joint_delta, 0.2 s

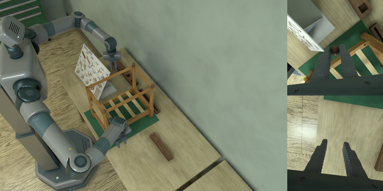R joints 65 66 -87 112 -107 76 -59, 498 -396 1005, 0 0 -100, 95 30 0, 38. L joints 73 42 -85 104 -105 87 -40, 586 216 1057, 1 0 -100, 98 -22 1, 21. Torso joints 929. Base. Camera 412 -1089 2448, 19 57 -80, 96 -29 2

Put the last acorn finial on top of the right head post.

R486490473472478460494500 L532484507592534546602479 B500500500
